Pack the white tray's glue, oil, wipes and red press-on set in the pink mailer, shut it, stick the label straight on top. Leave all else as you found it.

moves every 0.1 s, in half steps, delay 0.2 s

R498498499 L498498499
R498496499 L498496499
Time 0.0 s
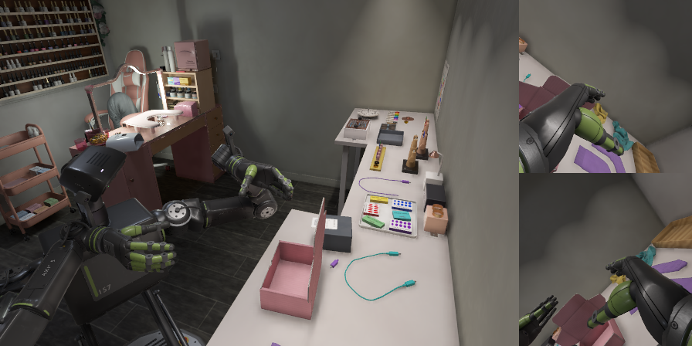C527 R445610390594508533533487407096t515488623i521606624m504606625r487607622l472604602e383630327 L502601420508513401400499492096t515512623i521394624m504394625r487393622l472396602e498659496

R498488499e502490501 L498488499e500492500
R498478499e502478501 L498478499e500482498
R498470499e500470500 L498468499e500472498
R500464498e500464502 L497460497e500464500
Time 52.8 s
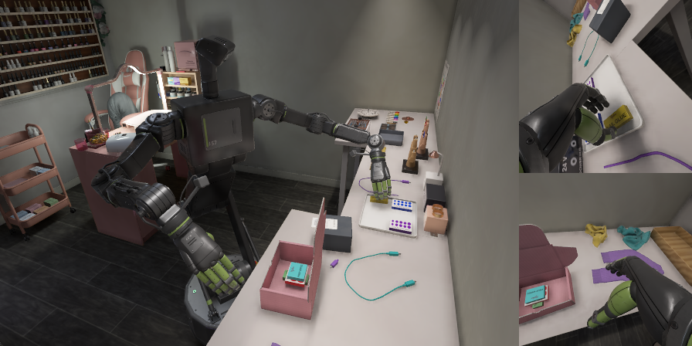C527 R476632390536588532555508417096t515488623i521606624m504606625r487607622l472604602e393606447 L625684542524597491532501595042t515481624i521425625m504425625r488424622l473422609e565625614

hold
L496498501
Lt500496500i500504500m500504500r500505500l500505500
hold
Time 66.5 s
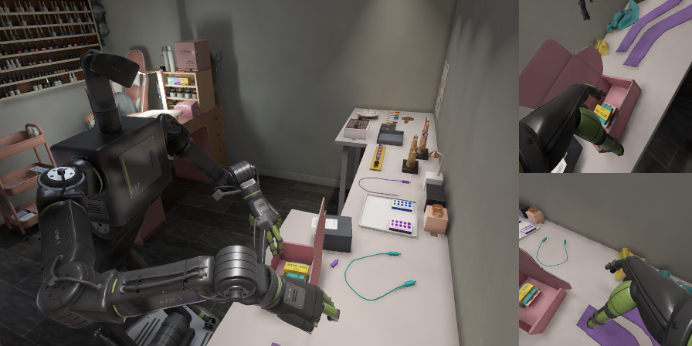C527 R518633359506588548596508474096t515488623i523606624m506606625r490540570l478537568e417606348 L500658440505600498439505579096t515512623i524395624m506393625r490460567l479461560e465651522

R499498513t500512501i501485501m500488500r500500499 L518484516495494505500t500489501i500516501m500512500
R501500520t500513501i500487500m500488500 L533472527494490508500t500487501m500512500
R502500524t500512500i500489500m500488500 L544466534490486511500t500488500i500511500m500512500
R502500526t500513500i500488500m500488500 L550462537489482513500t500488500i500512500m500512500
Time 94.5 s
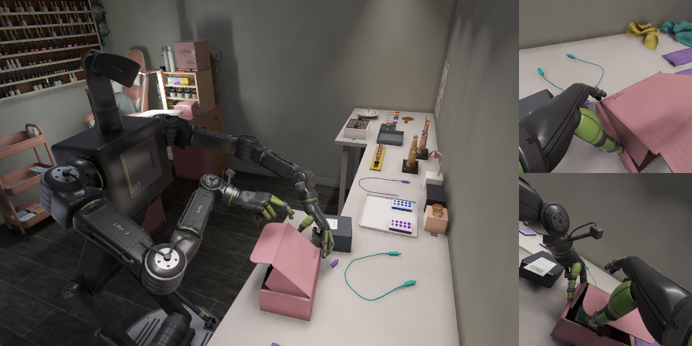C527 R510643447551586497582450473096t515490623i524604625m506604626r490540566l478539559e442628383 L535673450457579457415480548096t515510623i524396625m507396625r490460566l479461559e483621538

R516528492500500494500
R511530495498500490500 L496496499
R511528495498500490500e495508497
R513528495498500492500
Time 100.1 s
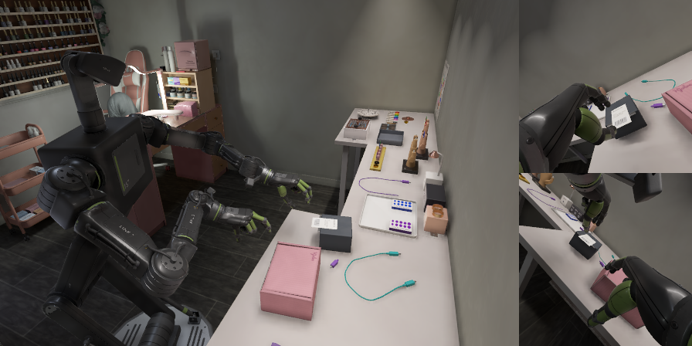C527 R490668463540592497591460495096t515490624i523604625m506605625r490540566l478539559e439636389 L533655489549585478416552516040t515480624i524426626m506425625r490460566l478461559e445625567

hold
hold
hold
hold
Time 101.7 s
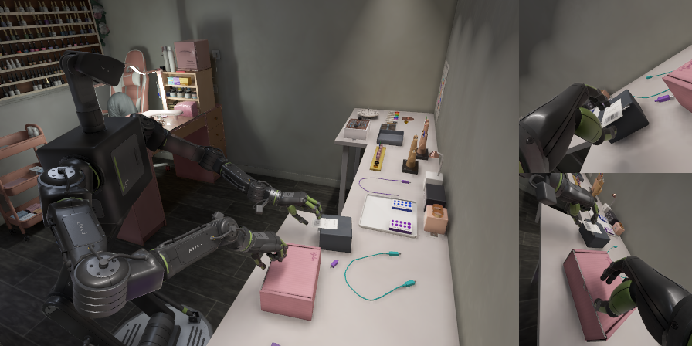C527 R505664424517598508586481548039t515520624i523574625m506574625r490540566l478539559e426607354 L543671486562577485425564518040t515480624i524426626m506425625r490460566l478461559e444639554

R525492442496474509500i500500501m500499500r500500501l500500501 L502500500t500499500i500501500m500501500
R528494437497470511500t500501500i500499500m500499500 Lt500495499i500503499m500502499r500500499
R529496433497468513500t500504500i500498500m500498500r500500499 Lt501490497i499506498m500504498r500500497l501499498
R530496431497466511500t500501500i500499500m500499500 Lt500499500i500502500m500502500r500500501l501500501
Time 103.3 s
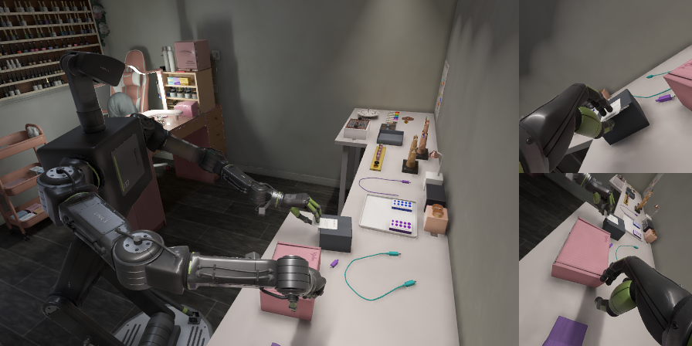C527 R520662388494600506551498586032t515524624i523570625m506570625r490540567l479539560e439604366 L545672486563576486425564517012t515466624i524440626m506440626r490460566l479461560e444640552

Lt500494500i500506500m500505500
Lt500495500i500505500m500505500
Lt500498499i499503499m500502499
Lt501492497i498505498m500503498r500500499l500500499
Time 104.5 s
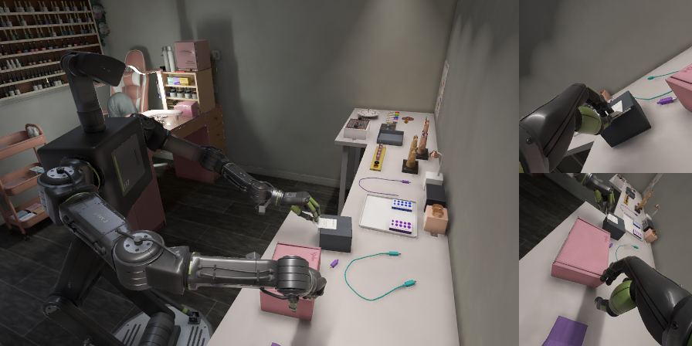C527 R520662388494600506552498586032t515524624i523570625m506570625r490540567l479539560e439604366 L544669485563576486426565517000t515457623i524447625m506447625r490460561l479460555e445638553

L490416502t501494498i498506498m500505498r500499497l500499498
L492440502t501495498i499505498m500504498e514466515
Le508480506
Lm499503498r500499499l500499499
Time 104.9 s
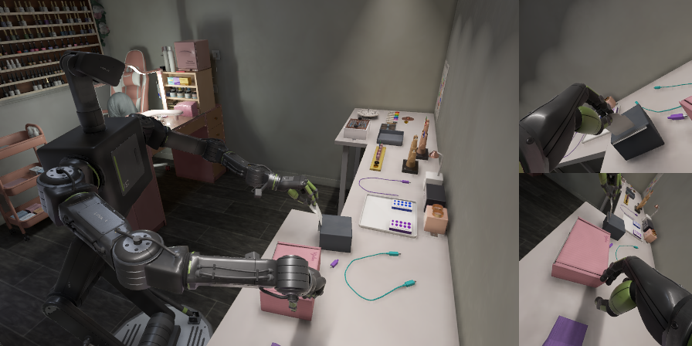C527 R520662388494600506552498586032t515524624i523570625m506570625r490540567l479539560e439604366 L542652486563576485426565517000t514458623i523448626m506447625r490460558l479460552e447631558

L498498500
hold
Li499504498r499498499
R496496501
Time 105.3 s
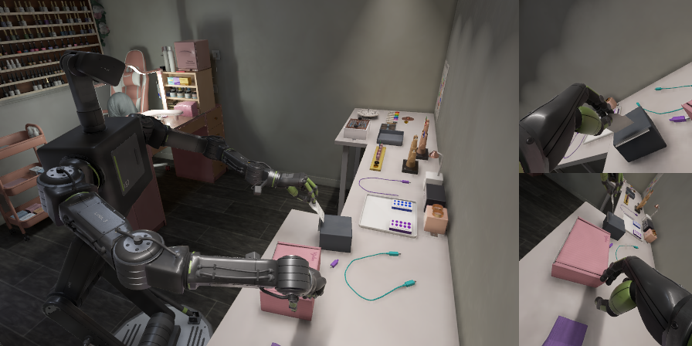C527 R520662388494600506552498586032t515524624i523570625m506570625r490540567l479539560e439604366 L542651486563576486426564517000t514459623i524448625m506447625r490458556l478459551e448628560

R495496503
hold
hold
L487496472500502500500
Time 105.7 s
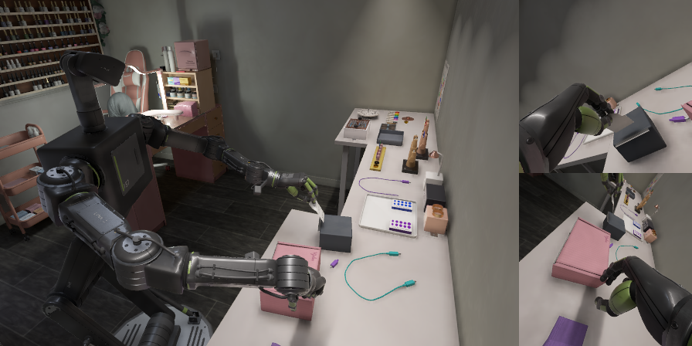C527 R520662388494600506552498586032t515524624i523570625m506570625r490540567l479539560e439604366 L542651486563576486426565517000t514459623i524448625m506447625r490457556l478458551e448628560

L473496441
R498496500 L463496418500502500500
L459496409
L456496406500502500500e517514436
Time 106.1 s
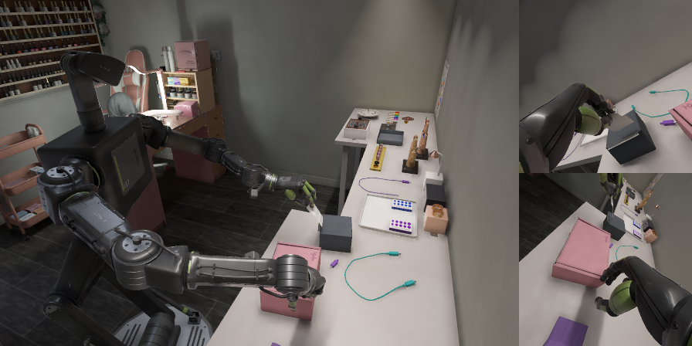C527 R520662388494600505552499586032t515524624i523570625m506570625r490540567l479539560e439604366 L539651478563576485426564518000t514459623i524448625m506447625r490457556l478458551e449630556

L458498407e517510434
L459496409500502500500e513512429
L456498408500504500500e508514426
L458498407e505510422
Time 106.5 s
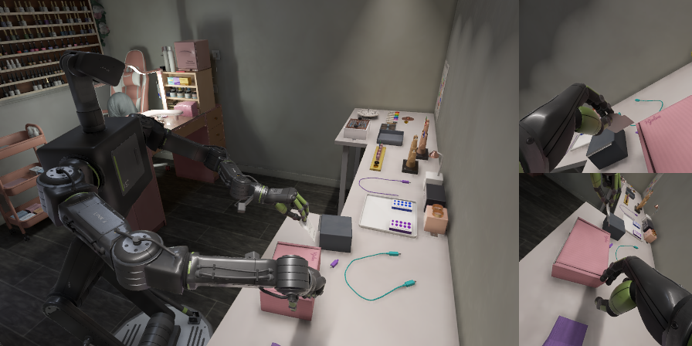C527 R520662388494600506552498586032t515524624i523570625m506570625r490540567l479539560e439604366 L529651456562577484426564519000t514459623i524448625m506447625r490457556l478458551e452633543

L459500409500502500500e503508421
L461500419e499506428
L469504435500502498500e496506441
L483518465
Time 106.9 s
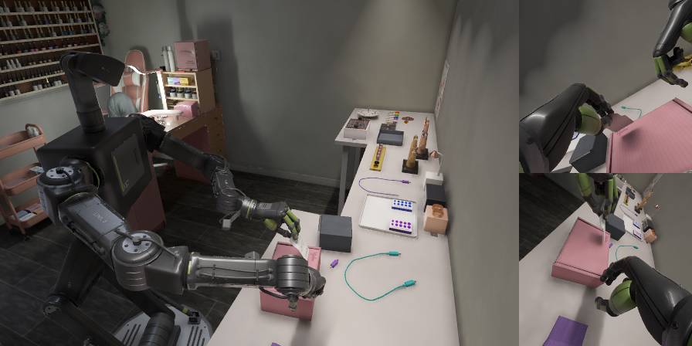C527 R520662388494600506552498586032t515524624i523570625m506570625r490540567l479539560e439604366 L520651436562577483426564521000t514459623i524448625m506447625r490457556l478458551e453636526

L492534492
L495534503
L495526503
L497514503
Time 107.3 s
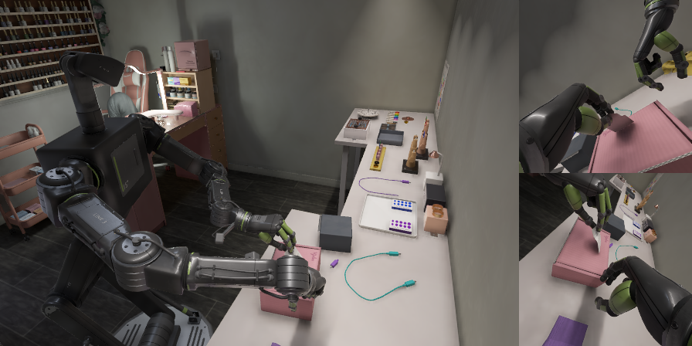C527 R520662388494600506552498586032t515524624i523570625m506570625r490540567l479539560e439604366 L517656429562576483427565521000t514459623i524448625m506447625r490457556l478458551e451638518

hold
hold
hold
hold
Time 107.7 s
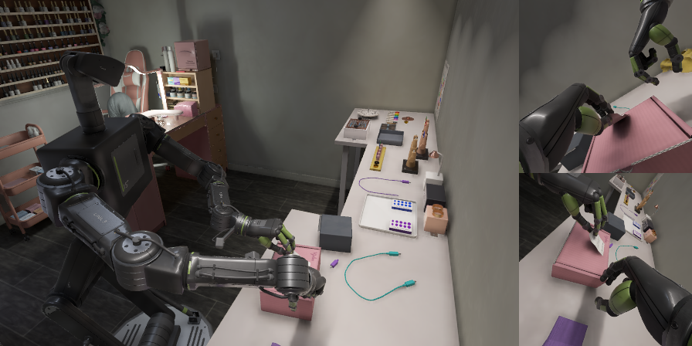C527 R520662388494600506552498586032t515524624i523570625m506570625r490540567l479539560e439604366 L517659429562576482427565521000t514459623i524448625m506447625r490457556l478458551e449640518

hold
hold
L499496504
hold
hold
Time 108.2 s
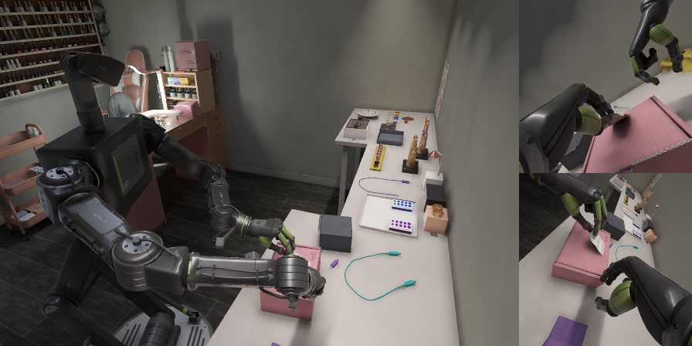C527 R520662388494600506552498586032t515524624i523570625m506570625r490540567l479539560e439604366 L517659429562576482427565521000t514459623i524448625m506447625r490457556l478458551e449640518

hold
R501496520 L492502502
R506496540 L486510503500502500500
R511496559e518498524 L487518505
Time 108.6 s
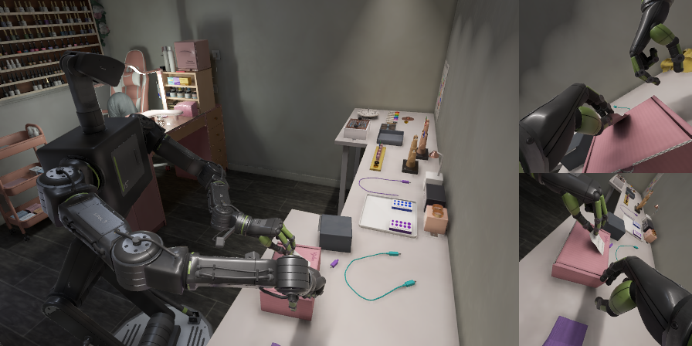C527 R520662388494600506552498586032t515523624i523570625m506570625r490540567l479539560e439604366 L517659429562576482427565521000t514459623i524448625m506447625r490457556l478458551e449640518

R511496569e519494526 L487524505
R512498573e520498530 L487526505
R512502571e521504534 L487522505
R509504570e519506534 L491514504
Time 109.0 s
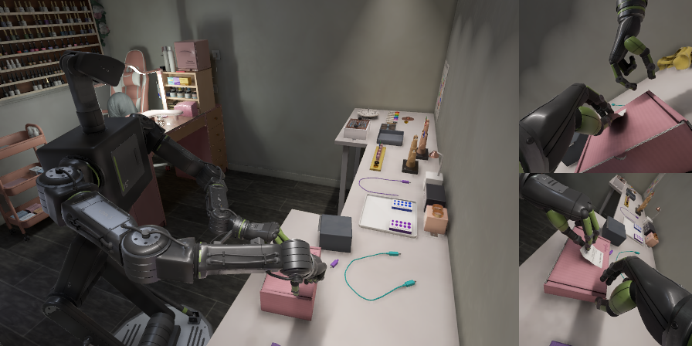C527 R523662401494600506551499586032t515523624i523570625m506570625r490540567l479539560e442604370 L514664430562576482427565522000t514459623i524448625m506447625r490457556l478458551e448642519

R506506566e516508533 L493510504t501496499m500503499
R499508556e515506525 L497502503t500499500i500501500m500501500
R494510543e508508516 Lt500501500i500499500m500499500
R493512529e505508511 L500492500t500503500i500497500m500497500
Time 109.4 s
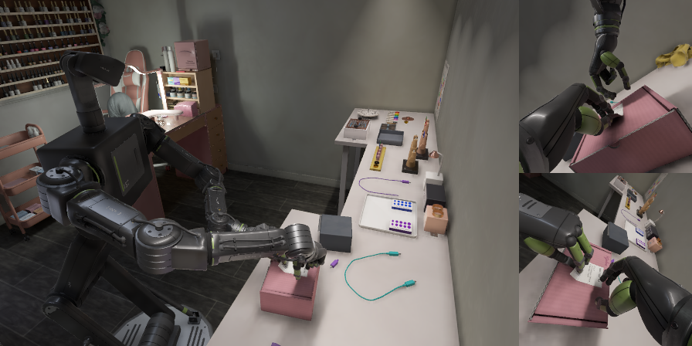C527 R526663416494600506552499586032t515523624i523570625m506570625r490540567l479539560e446604376 L513668430562576482427565522000t514459623i524448625m506447625r490457556l478458551e446644520

R491512515 L498494500t500505500i500494500m500495500
R493508506 L491496504t500508500i500492500m500493500r500502504l501502502
L483494506t501509501i500494500l501502505
L475492508t501508501r500502507l500501504
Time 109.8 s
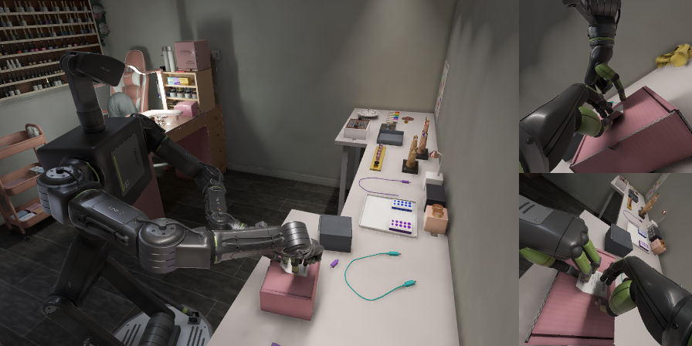C527 R525666421494600506551498586032t515523624i523570625m506570625r490540567l479539560e447606378 L513667430562576482427565522004t514463623i524443625m506443625r490457556l478458551e446644520

L473490509t501506501r500500504l500501503
L483494506r500500502e503498505
Lr500500502l500500502
Lr500500502l501500502
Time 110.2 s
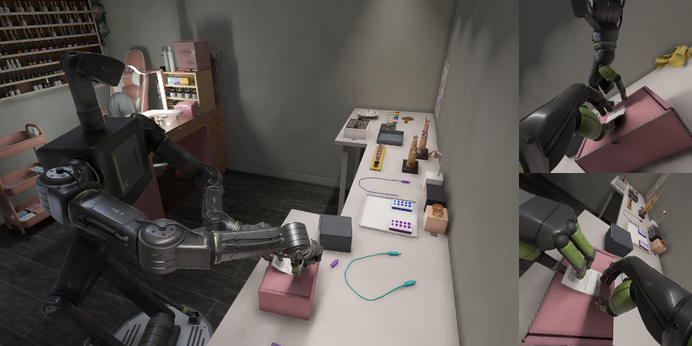C527 R525667421494600506552498586032t515523624i523570625m506570625r490540567l479539560e447606378 L508666432562576482427565522018t515471624i524439625m506439625r490459562l478461556e445645522

Lt500499500
Lr500500502l501500502
L502496501502500510500t500498500
L508498500506500525500t500498500
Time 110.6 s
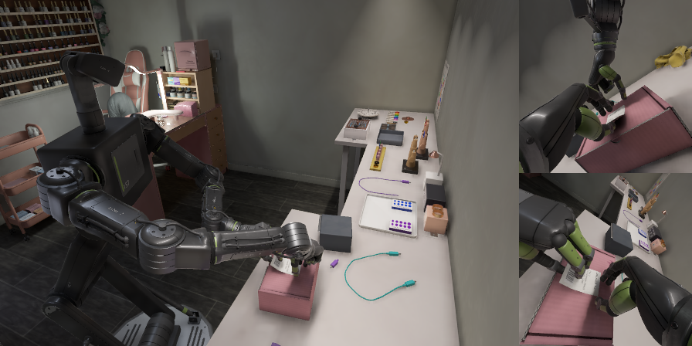C527 R525667421494600506552498586032t515523624i523570625m506570625r490540567l479539560e447606378 L508666432562576482427565522018t515472624i524439625m506439625r490459564l479461558e446645522

L512498499510500533500t500498500r500501501l500500501
L510500498511500534500t500498500
L510500498511500534500
L508500500511500534500t500499500
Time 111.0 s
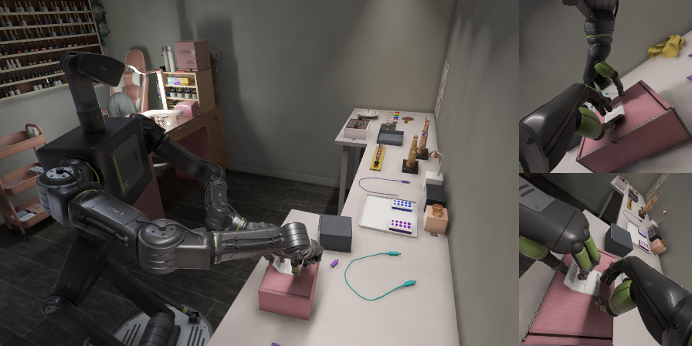C527 R525667421494600506552498586032t515523624i523570625m506570625r490540567l479539560e447606378 L510667431547587487416549525016t516470624i524439625m506439625r490460566l479461559e448642520

L504500501508500533500e518468475
L500502502508500531500e519464479
L489500505506500523500t499500500e519466493
L474496511e513482509
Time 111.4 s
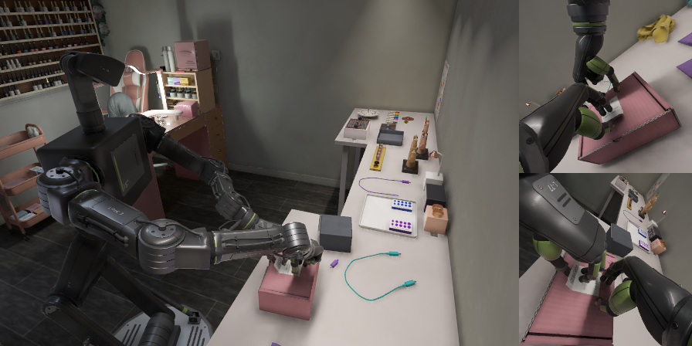C527 R525667421494600506552498586032t515523624i523570625m506570625r490540567l479539560e447606378 L510668431523597494407523528015t516469624i524439625m506439625r490460566l479461560e452636515

L474492511
L485494506
R497496503
hold
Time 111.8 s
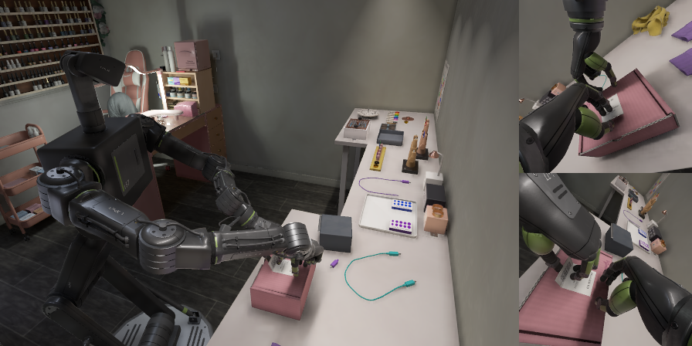C527 R525667421494600506552498586032t515523624i523570625m506570625r490540567l479539560e447606378 L506668432515599496405516528015t515469624i524439625m506439625r490460566l479461560e455632516

hold
hold
L500496502499500496500t500508500i500492500m500492500
L502496501498500492500t501518499i500485500m500485500
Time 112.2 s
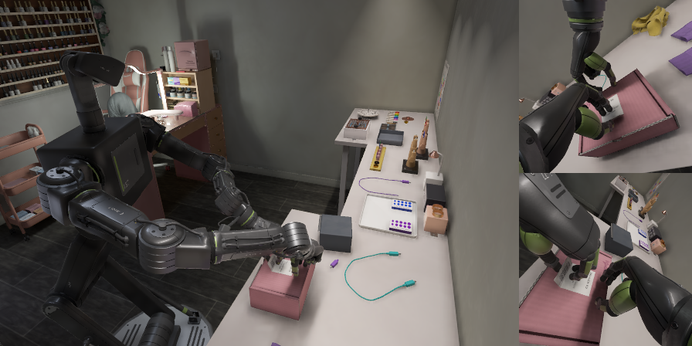C527 R525667421494600506552498586032t515523624i523570625m506570625r490540567l479539560e447606378 L506668432515599496405516528015t514469624i524439625m506439625r490460566l479461560e455632516

L502496501498500492500t501520499
L502494500498500492500t501517498
L504494499498500492500t500510499
L504496501498500492500
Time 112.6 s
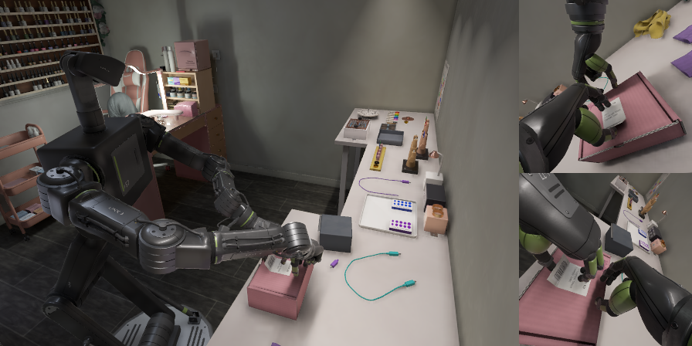C527 R525667421494600506552498586032t515523624i523570625m506570625r490540567l479539560e447606378 L507667432520598495406521528045t515485624i524425625m506425625r490460566l479461560e455632516

L502496501498500492500t500501500
L502496501498500492500t500498501
L504496501498500492500t500496501
L504496501496500493500t499495501
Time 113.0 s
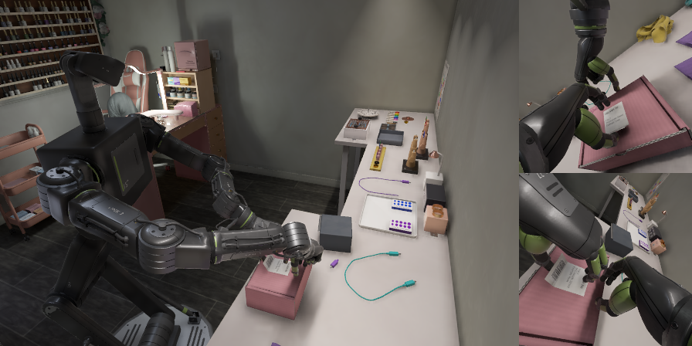C527 R525667421494600506552498586032t515523624i523570625m506570625r490540567l479539560e447606378 L508666431526596493408527528053t515492623i524424625m506424625r490460566l479461560e454633516

Lt499494501
L499500504500500498500t499495501
hold
Lt498498500
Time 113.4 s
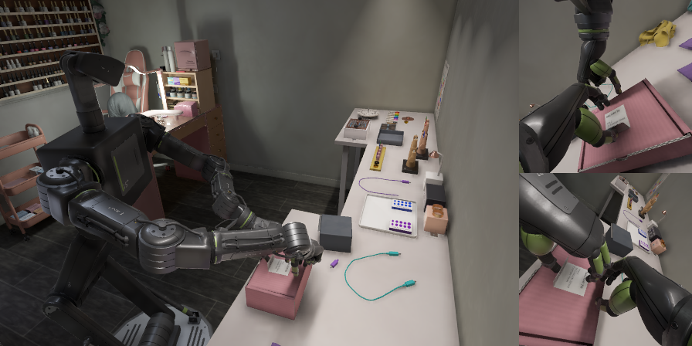C527 R525667421494600506552498586032t515523624i523570625m506570625r490540567l479539560e447606378 L510666431529595492409531527047t516486624i524424625m506424625r490460566l479461560e454633517

Lt498499500
L493490506
L486482510
L479474516t499500500
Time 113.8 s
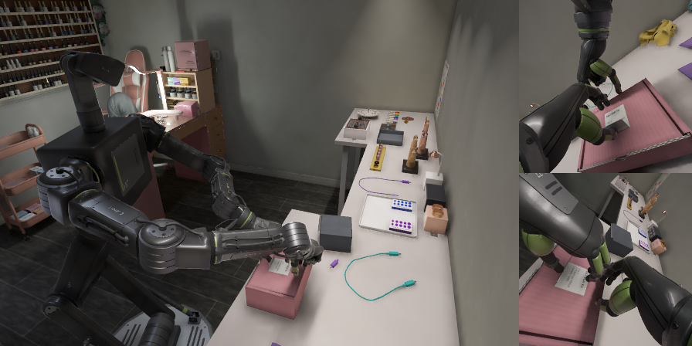C527 R525667421494600506552498586032t515523624i523570625m506570625r490540567l479539560e447606378 L509666431530595492409531527044t515483625i524424625m506424625r490460566l479461560e454633517

L478472518
L484480512
hold
hold
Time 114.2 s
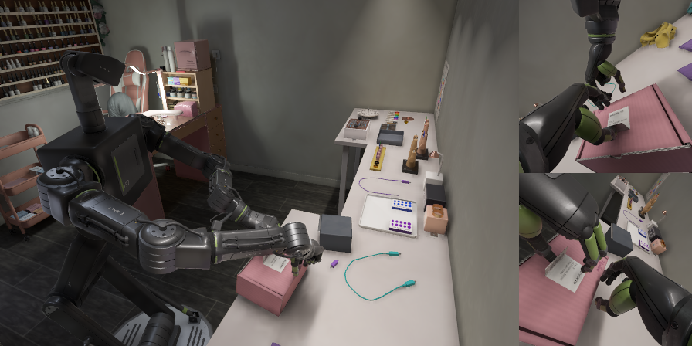C527 R525667421494600506552498586032t515523624i523570625m506570625r490540567l479539560e447606378 L506661434530595492409531527045t514484625i524424625m506424625r490460566l479461560e454633520

hold
Lt501500499
hold
R492496500498508500500 L495498503498500490500
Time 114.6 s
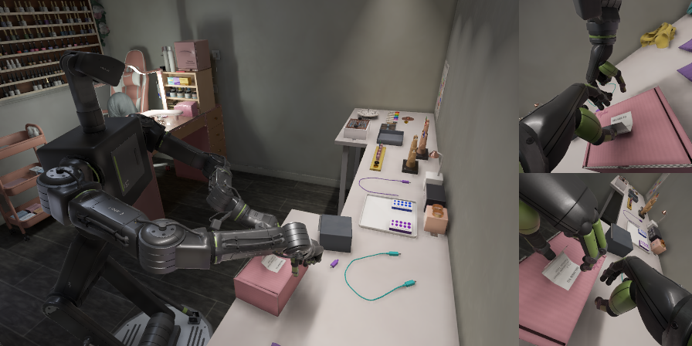C527 R525667421494600506552498586032t515523624i523570625m506570625r490540567l479539560e447606378 L506661434530595492409531527045t514484625i524424625m506424625r490460566l479461560e454633521

R481494497496522501500 L489500505494500477500
R472492495495532503500 L483504506490500467500t501500500e485524522
R470490495495536503500 L483504506489500464500e483526521
R471492499495534503500 L483504506489500464500t502500501e480528517
